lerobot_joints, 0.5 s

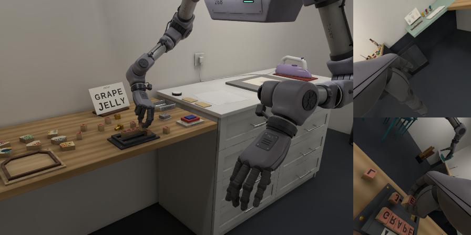R joints -41 47 113 80 -49 -103, 205 -351 74, 26 1 -96, -3 100 0, 21, tips 15 28 124, 22 64 125, 5 64 125, -12 42 56, -28 39 51. L joints -26 17 125 9 -61 11, 346 327 166, 0 0 -100, -100 0 0, 96, tips 15 12 123, 26 -105 124, 5 -106 125, -16 -106 122, -40 -102 103. Torso joints 647. Base. Camera 830 673 544, -58 -74 -35, -79 61 1
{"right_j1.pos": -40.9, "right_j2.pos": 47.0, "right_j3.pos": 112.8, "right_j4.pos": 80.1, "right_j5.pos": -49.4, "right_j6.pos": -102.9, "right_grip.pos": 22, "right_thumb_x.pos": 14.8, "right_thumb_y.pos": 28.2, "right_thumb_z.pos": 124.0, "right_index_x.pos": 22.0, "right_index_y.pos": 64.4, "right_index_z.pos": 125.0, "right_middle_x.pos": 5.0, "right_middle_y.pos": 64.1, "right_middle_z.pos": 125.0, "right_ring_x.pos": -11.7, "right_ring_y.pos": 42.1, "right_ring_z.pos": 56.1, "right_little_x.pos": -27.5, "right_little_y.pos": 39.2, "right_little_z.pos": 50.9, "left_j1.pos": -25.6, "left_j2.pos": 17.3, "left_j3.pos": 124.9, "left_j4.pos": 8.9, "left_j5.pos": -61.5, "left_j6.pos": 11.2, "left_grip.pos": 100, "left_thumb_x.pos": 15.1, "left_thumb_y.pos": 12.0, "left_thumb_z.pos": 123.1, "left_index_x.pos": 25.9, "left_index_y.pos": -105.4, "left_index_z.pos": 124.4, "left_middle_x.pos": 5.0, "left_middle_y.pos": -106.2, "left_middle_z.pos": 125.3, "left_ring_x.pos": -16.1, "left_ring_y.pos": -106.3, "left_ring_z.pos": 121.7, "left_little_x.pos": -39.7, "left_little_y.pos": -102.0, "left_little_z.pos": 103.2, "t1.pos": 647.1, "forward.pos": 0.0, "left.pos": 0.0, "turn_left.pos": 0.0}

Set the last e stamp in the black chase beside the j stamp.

{"right_j1.pos": -40.0, "right_j2.pos": 45.8, "right_j3.pos": 111.6, "right_j4.pos": 79.8, "right_j5.pos": -50.8, "right_j6.pos": -103.6, "right_grip.pos": 6, "right_thumb_x.pos": 16.3, "right_thumb_y.pos": 44.2, "right_thumb_z.pos": 119.5, "right_index_x.pos": 21.1, "right_index_y.pos": 56.0, "right_index_z.pos": 122.3, "right_middle_x.pos": 5.0, "right_middle_y.pos": 56.3, "right_middle_z.pos": 122.0, "right_ring_x.pos": -11.5, "right_ring_y.pos": 41.6, "right_ring_z.pos": 56.2, "right_little_x.pos": -27.2, "right_little_y.pos": 38.9, "right_little_z.pos": 51.7, "left_j1.pos": -25.6, "left_j2.pos": 17.4, "left_j3.pos": 124.9, "left_j4.pos": 9.0, "left_j5.pos": -61.5, "left_j6.pos": 11.3, "left_grip.pos": 100, "left_thumb_x.pos": 15.0, "left_thumb_y.pos": 12.0, "left_thumb_z.pos": 123.1, "left_index_x.pos": 25.9, "left_index_y.pos": -105.4, "left_index_z.pos": 124.4, "left_middle_x.pos": 5.0, "left_middle_y.pos": -106.2, "left_middle_z.pos": 125.3, "left_ring_x.pos": -16.1, "left_ring_y.pos": -106.3, "left_ring_z.pos": 121.7, "left_little_x.pos": -39.7, "left_little_y.pos": -102.0, "left_little_z.pos": 103.2, "t1.pos": 647.0, "forward.pos": 0.1, "left.pos": -0.1, "turn_left.pos": 0.0}
